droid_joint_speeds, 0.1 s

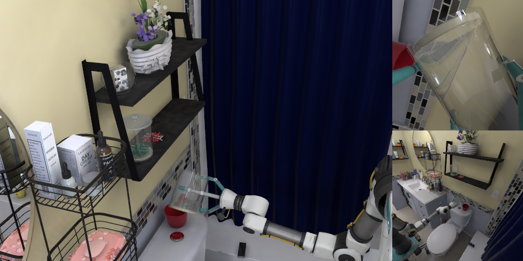R joints 11 9 4 87 -19 -8 36, 757 -403 993, 99 -14 0, -3 -16 99, 146, tips 0 -76 199, 82 45 200, -63 26 200. Torso joints 429. Base. Camera 217 1018 2079, 29 -83 -47, -95 -31 -4

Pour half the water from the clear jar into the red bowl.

[0.45, -0.11, -0.01, -0.98, 0.28, 0.59, -0.07, 0.25, 0.000, 0.061, 0.000, 0.000, 0.000, 0.000, 0.038, 0.046, -0.005, 0.000, 0.000, 0.000, 0.00]
